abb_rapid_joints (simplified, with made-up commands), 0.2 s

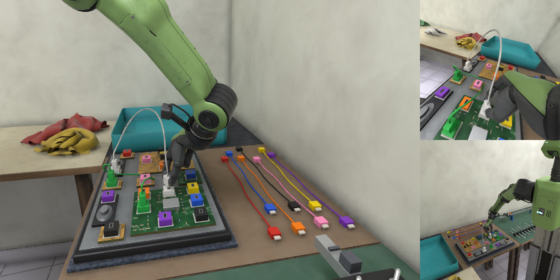R joints -57 47 36 65 72, -54 -541 77, 7 37 -93, 97 -26 -3, 4, tips 10 33 123, 23 58 125, 7 45 63, -10 43 56. Torso joints 852. Base. Camera -613 -375 359, 85 -41 -32, -44 -90 -1
MoveAbsJ [-57.3,47.1,36.1,64.9,72.1], v10, fine, tool0;
g_MoveTo 3.6;
Set_thumb [9.9,32.8,123.1];
Set_index [23.5,58.2,124.5];
Set_middle [6.9,44.8,62.9];
Set_ring [-10.1,43.1,56.0];
Set_torso [852.0];
Set_base [0.0,0.0,0.0];

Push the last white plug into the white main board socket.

MoveAbsJ [-56.1,46.7,34.3,66.6,70.2], v40, fine, tool0;
g_MoveTo 0.0;
Set_thumb [17.9,63.8,110.1];
Set_index [21.5,30.2,109.5];
Set_middle [6.9,44.9,62.9];
Set_ring [-10.1,43.1,56.1];
